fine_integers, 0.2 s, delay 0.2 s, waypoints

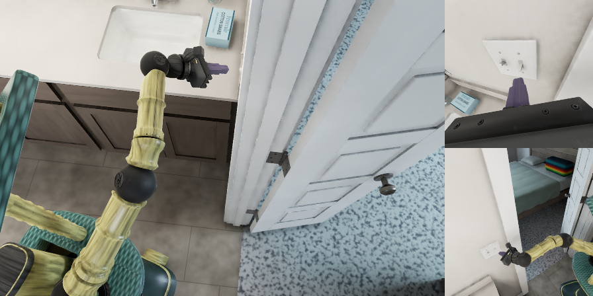R 199 743 1417, 66 59 -46, 67 -74 1, 0. Camera 413 162 2257, -13 37 -92, 93 38 2
19913,74259,141672,-22473,-8806,-13649,0

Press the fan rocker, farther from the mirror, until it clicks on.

20842,74636,139672,-22356,-8782,-13690,0
